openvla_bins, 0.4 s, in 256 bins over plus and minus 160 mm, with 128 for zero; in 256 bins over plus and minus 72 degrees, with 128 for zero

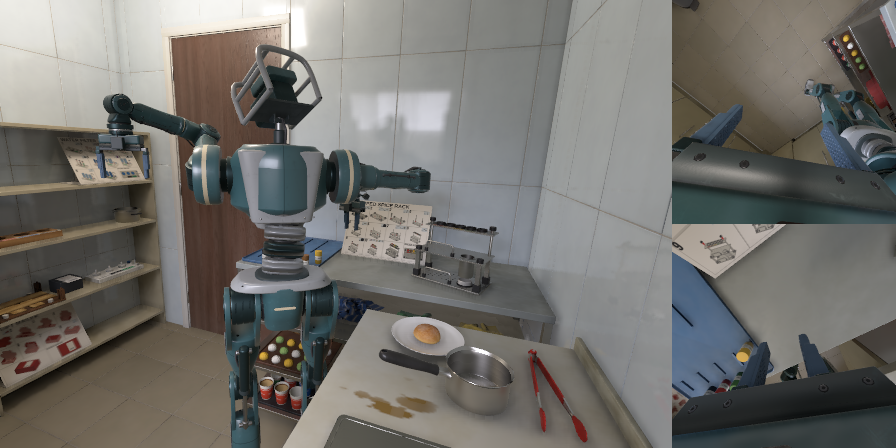R 69 13 1485, -3 98 21, 79 15 -59, 41. L -665 -157 1044, -3 98 22, 97 -2 25, 110. Base. Camera 519, 3 -98 -22

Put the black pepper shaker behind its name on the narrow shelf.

62 140 135 128 108 124 96 128 128 128 128 128 128 255 128 128 128
